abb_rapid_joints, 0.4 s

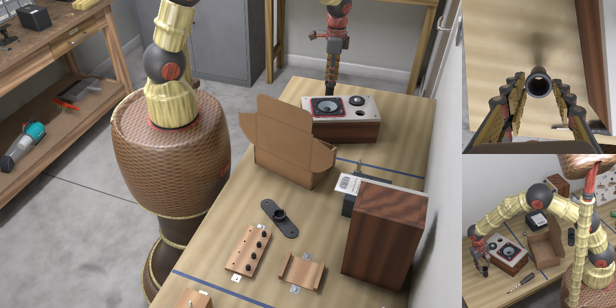R joints -49 24 28 84 0 44 39, 436 460 115, 0 -1 -100, 17 -98 1, 40. Torso joints 286. Base. Camera 692 -876 935, -35 66 -66, 91 41 -7
MoveAbsJ [-48.6,23.7,28.4,84.1,-0.3,43.8,38.9], vmax, fine, tool0;
g_MoveTo 39.5;
Set_torso [285.8];
Set_base [0.0,0.0,0.0];

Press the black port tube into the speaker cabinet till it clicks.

MoveAbsJ [-41.9,19.3,24.8,83.9,-0.4,52.0,50.3], vmax, fine, tool0;
g_MoveTo 0.7;
Set_base [0.0,-0.1,0.0];
